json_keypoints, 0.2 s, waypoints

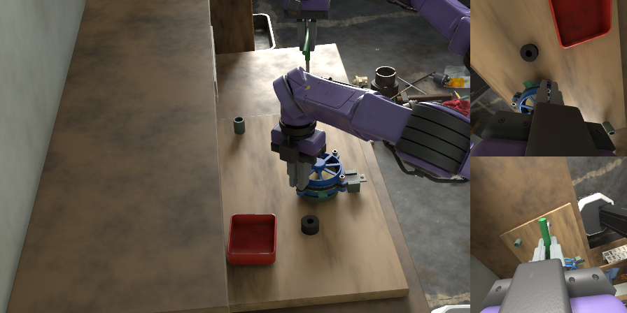R 452 -339 215, 0 0 -100, -99 17 0, 11. L 491 -18 89, 0 0 -100, 84 -54 0, 9. Base. Camera 538 1027 982, 6 -78 -62, -100 -1 -7
{"right": {"points": [452.3, -339.4, 335.1, 467.5, -341.8, 215.0, 436.8, -336.5, 215.1]}, "left": {"points": [491.2, -18.0, 209.1, 503.1, -25.8, 89.1, 478.7, -10.3, 89.1]}, "base": [0.0, 0.0, 0.000]}

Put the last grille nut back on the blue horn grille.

{"right": {"points": [452.2, -339.3, 335.7, 461.9, -340.8, 215.7, 442.2, -337.4, 215.7]}, "left": {"points": [490.8, -19.0, 208.0, 497.8, -25.9, 88.0, 483.4, -12.1, 88.0]}, "base": [-0.2, 0.0, 0.000]}
